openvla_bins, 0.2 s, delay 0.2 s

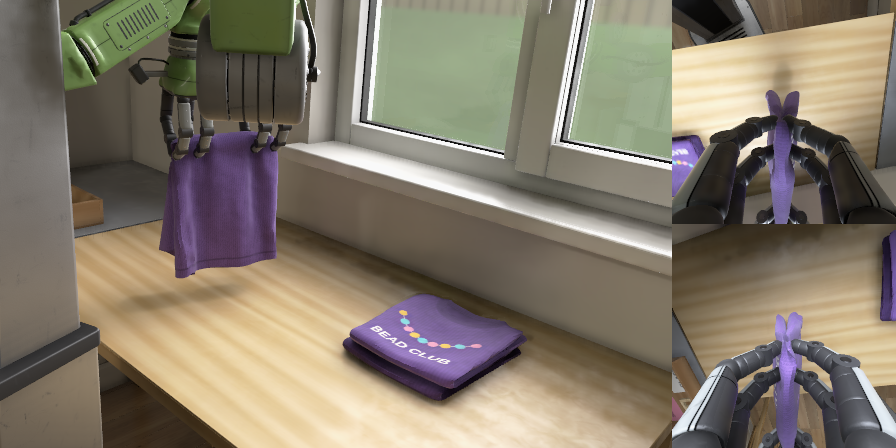R -131 -143 1137, -12 91 39, 57 38 -73, 5, tips 17 -7 146, 18 14 146, -18 11 147, -18 -8 146. L -245 -122 1056, -12 91 39, -57 -38 73, 1, tips 19 5 146, 18 -12 146, -18 -10 146, -18 9 146. Base. Camera 513, 7 -94 -32

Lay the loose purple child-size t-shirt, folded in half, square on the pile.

143 130 121 130 140 134 0 128 128 128 128 128 128 128 128 128 128 128 128 139 127 127 130 139 132 0 128 128 128 128 128 128 128 128 128 128 128 128 128 128 128
